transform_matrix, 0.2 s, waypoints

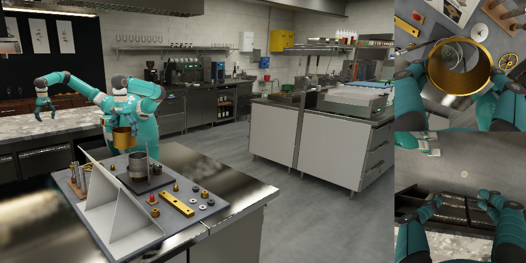R 404 -322 219, 1 0 -100, 100 1 1, 67, tips 0 -43 145, 12 42 146, -12 41 147. L 451 525 287, 0 0 -100, 25 -97 0, 101, tips 0 59 146, 12 -59 147, -12 -59 147. Base. Camera 1224 1489 658, -78 -54 -30, -57 82 0
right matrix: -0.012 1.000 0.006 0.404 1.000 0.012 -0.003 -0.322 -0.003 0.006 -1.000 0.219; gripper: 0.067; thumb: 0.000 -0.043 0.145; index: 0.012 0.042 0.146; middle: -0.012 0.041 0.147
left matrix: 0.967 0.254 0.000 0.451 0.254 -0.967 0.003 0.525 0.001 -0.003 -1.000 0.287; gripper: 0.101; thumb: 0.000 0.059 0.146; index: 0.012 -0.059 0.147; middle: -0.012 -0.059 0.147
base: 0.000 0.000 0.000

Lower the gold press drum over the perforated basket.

right index: 0.012 0.042 0.147; middle: -0.012 0.042 0.147
left matrix: 0.966 0.260 0.000 0.426 0.260 -0.966 0.002 0.555 0.000 -0.002 -1.000 0.268; gripper: 0.086; thumb: 0.000 0.022 0.144; index: 0.012 -0.026 0.146; middle: -0.012 -0.026 0.146
